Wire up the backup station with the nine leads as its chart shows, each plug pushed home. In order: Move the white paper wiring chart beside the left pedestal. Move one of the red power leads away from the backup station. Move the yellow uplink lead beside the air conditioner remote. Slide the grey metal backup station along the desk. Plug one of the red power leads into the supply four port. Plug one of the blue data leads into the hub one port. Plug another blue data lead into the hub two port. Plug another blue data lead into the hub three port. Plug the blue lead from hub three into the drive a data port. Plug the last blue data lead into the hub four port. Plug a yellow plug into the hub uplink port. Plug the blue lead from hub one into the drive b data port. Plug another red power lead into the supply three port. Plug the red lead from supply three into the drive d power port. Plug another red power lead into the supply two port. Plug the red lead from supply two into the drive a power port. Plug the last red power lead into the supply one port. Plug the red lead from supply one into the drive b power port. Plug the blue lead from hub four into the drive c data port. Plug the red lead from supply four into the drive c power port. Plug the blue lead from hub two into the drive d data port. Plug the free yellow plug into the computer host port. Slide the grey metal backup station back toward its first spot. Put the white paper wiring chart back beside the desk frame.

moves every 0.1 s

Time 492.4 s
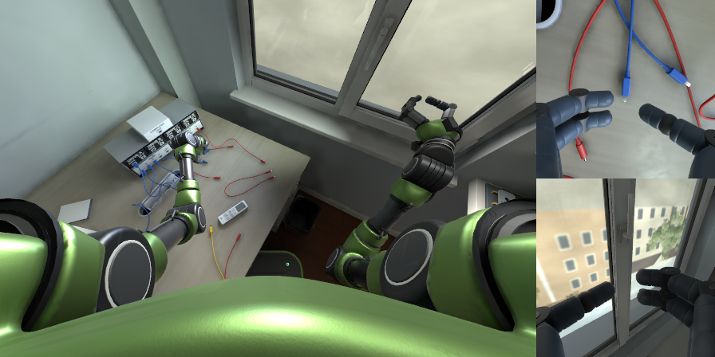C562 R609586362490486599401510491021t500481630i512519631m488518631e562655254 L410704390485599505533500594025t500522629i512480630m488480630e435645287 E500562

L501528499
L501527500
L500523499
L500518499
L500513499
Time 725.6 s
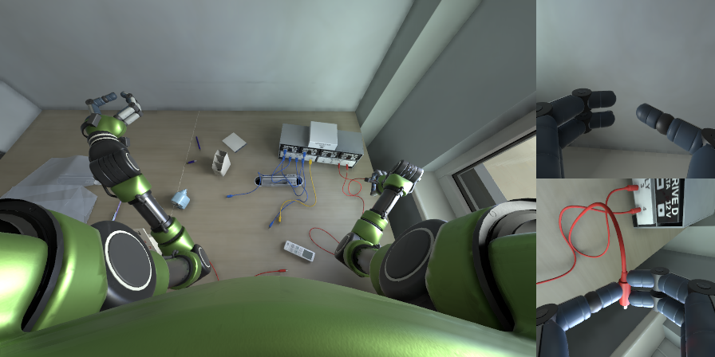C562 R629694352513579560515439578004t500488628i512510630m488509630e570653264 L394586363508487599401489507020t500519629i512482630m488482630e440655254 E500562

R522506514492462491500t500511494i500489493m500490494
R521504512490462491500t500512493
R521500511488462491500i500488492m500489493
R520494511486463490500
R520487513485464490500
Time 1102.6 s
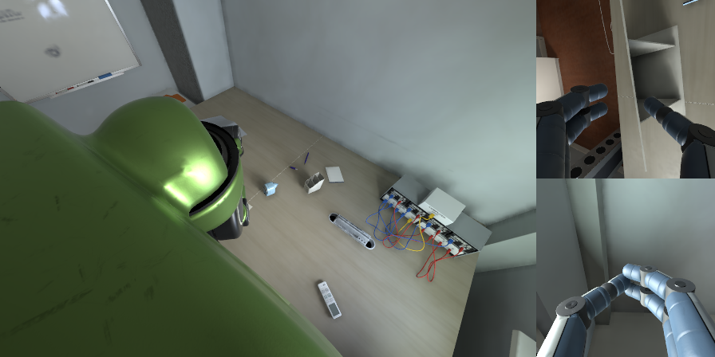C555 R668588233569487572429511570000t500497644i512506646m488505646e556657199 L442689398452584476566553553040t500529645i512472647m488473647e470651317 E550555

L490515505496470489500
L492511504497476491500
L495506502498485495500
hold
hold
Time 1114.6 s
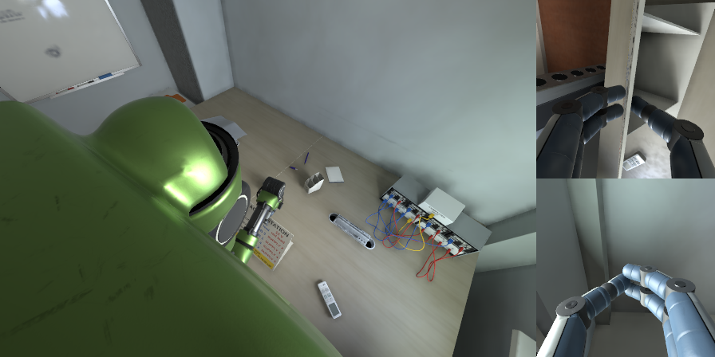C555 R668588233569487572429511570000t500497644i512506646m488505646e556657199 L498707334469587462554549568005t500512645i512491646m488491646e467656267 E550555

Lt500521500i500482501m500482501
Lt500522500
Lt500513500
Lt500501500i500495500
Lt500496500m500498500
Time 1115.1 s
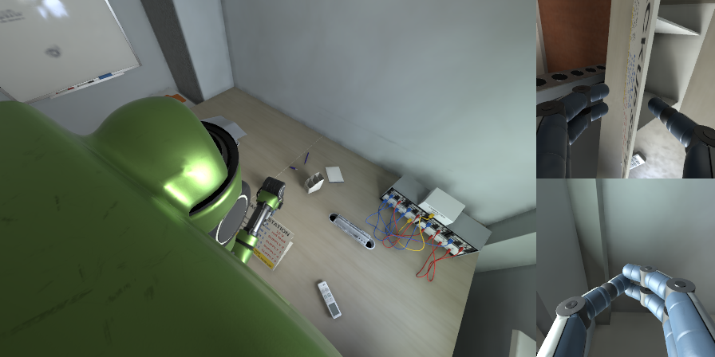C555 R668588233569487572429511570000t500497644i512506646m488505646e556657199 L498707334469587462554549568044t500534645i512474647m488473647e467656267 E550555

hold
hold
Lt500499500
Lt500499500
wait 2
L501494502
L503489504
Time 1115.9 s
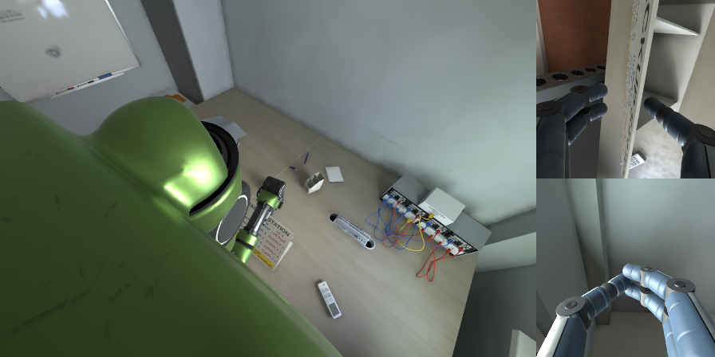C555 R668588233569487572429511570000t500497644i512506646m488505646e556657199 L498706335469587462554549568040t500529645i512472647m488472647e467656267 E550555

L505483507
L506479508
L507476510
L507474512501502500500
L505474515503506502500
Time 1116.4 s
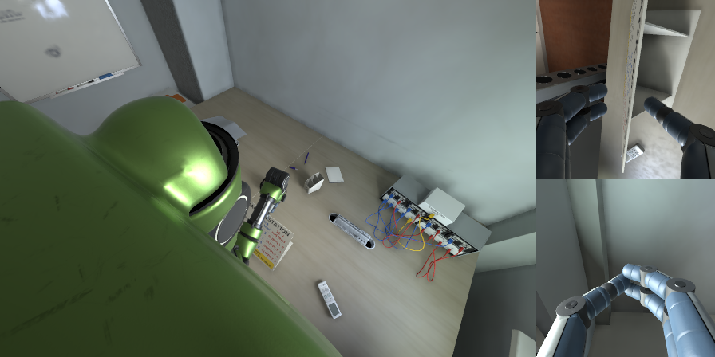C555 R668588233569487572429511570000t500497644i512506646m488505646e556657199 L501696339469587463555549568040t500529645i512472647m488472647e469657273 E550555

L501474517506511505500
L496473522510519508500
L493473526513526511500
L491471530515530514500
L490469533517532516500
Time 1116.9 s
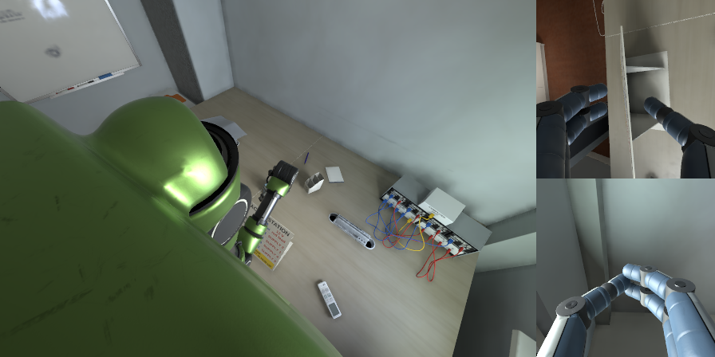C555 R668588233569487572429511570000t500497644i512506646m488505646e556657199 L499683351447585493569548554040t500529645i512472647m488472647e471657278 E550555

L490465535517533517500
L491463535516534518500
L492461535516533519500
L493460535516533521500
L494458534515532522500
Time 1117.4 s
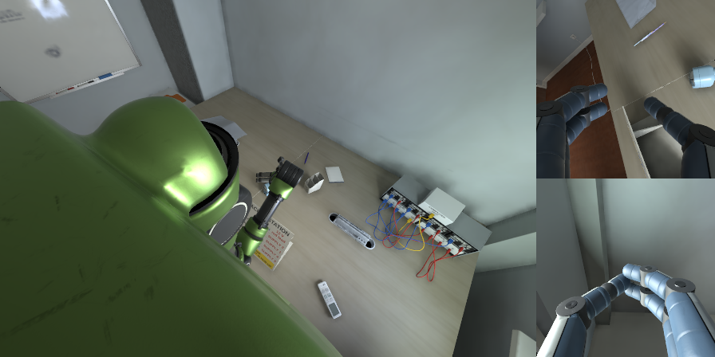C555 R668588233569487572429511570000t500497644i512506646m488505646e556657199 L495666369435561544575559529040t500529645i512472647m488472647e470657277 E550555

L495457533515531524500
L497456531515530525500
L499456529514530526500
L500456526514529527500
L501458524513528529500
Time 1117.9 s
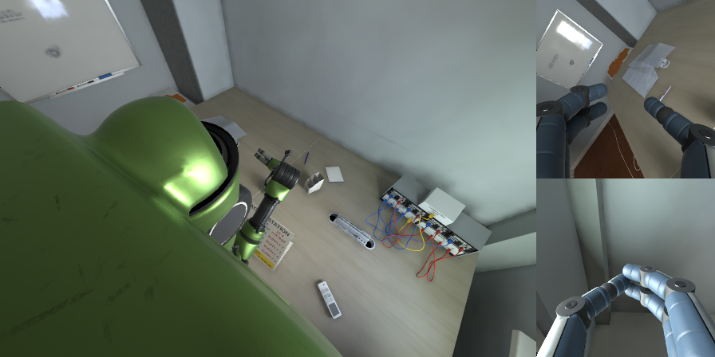C555 R668588233569487572429511570000t500497644i512506646m488505646e556657199 L495645384448523582556582512040t500529645i512472647m488472647e468657274 E550555

L503459521513527530500
L505461518512526531500
L506463515512524532500
L507465513512523532500
L508469510512522533500
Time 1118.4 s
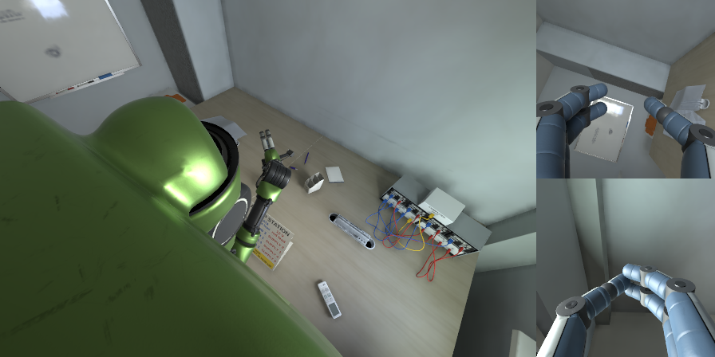C555 R668588233569487572429511570000t500497644i512506646m488505646e556657199 L498627392481489598515598514040t500529645i512472647m488472647e467657270 E550555

L509471508512522534500
L510474505512520535500
L511477503512519535500
L511480502513518536500
L511480501513517536500
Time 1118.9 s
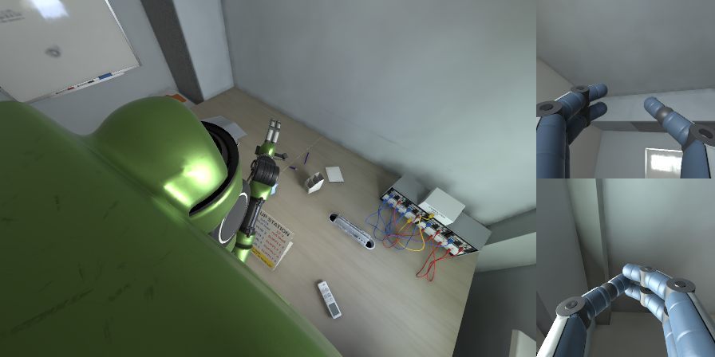C555 R668588233569487572429511570000t500497644i512506646m488505646e556657199 L505616394524472593469589534040t500529645i512472647m488472647e467656266 E550555

L511481500514516536500
L512481500515515536500
L512481501516513536500
L514479502517512536500
L516476504519512535500
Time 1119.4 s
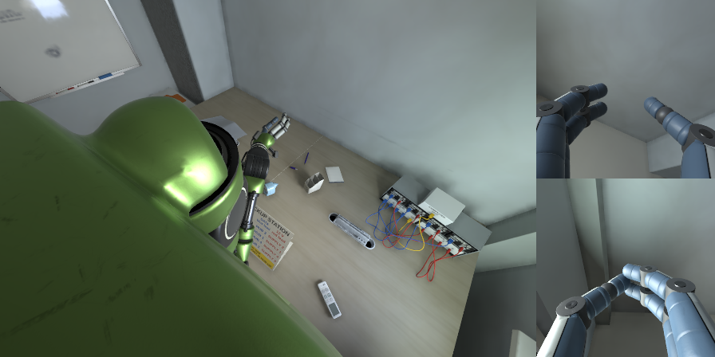C555 R668588233569487572429511570000t500497644i512506646m488505646e556657199 L512607395558476578439550562040t500529645i512472647m488472647e471657269 E550555

L519472505520511534500
L523467505521510531500
L526464504521510528500
L526464503520509523500
L524467501517508518500
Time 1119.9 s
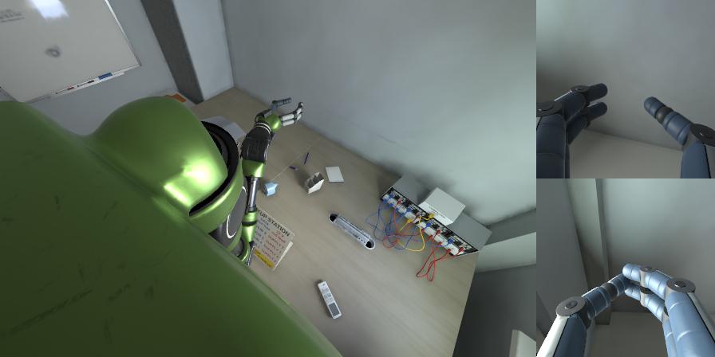C555 R668588233569487572429511570000t500497644i512506646m488505646e556657199 L522594397577484562438503578040t500529645i512472647m488472647e475658284 E550555

L515478500511505511500
hold
hold
L499499498501500500500
hold
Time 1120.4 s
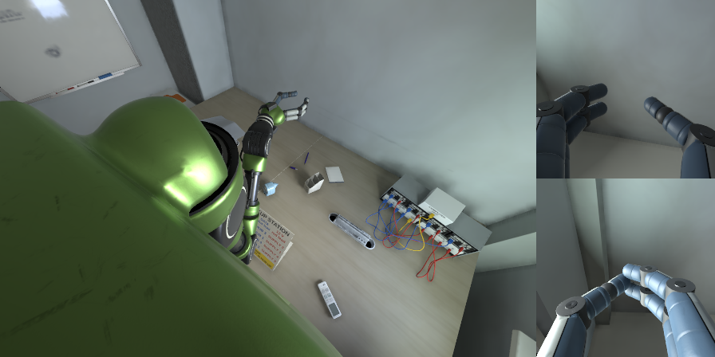C555 R668588233569487572429511570000t500497644i512506646m488505646e556657199 L527588397581486557442489580040t500529645i512472647m488472647e476657290 E550555

hold
Ri500499500
Rt500494501i500504500m500505500
Rt500482502i500514501m500515501
Rt500480501i500516500m500520500
Rt500480500i500518500m500518500
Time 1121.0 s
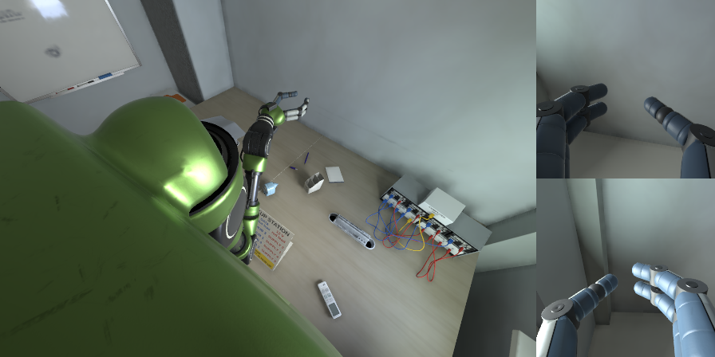C555 R668588233569487572429511570022t500480645i512518646m488520646e556657199 L527588397581486557442489580040t500529645i512472647m488472647e476657290 E550555

Rt500488500i500512500
hold
hold
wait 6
R499500498
R499501498
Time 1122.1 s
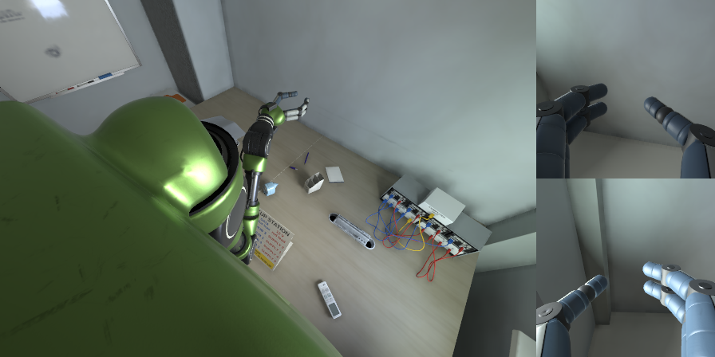C555 R668588233569487572429511570040t500471646i512527646m488528646e556657199 L527588397581486557442489580040t500529645i512472647m488472647e476657290 E550555

hold
hold
hold
hold
hold
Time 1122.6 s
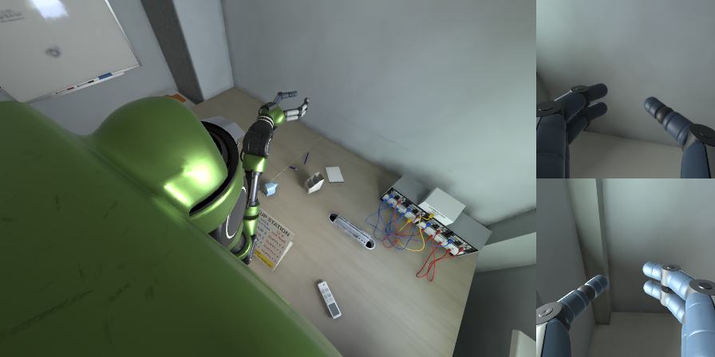C555 R668589233569487572429511570040t500471646i512527646m488528646e555657199 L527588397581486557442489580040t500529645i512472647m488472647e476657290 E550555

hold
hold
hold
hold
hold
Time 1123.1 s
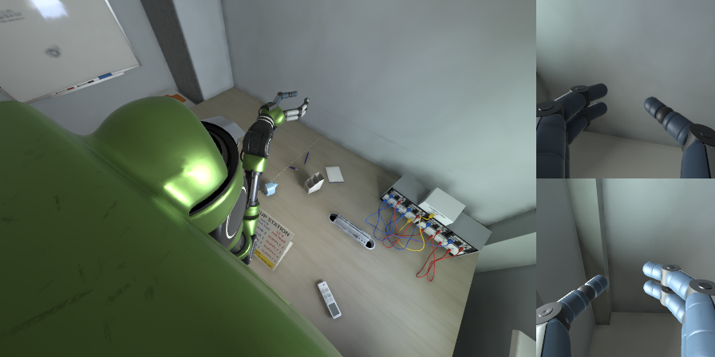C555 R668589233569487572429511570040t500471646i512527646m488528646e555657199 L527588397581486557442489580040t500529645i512472647m488472647e476657290 E550555

done
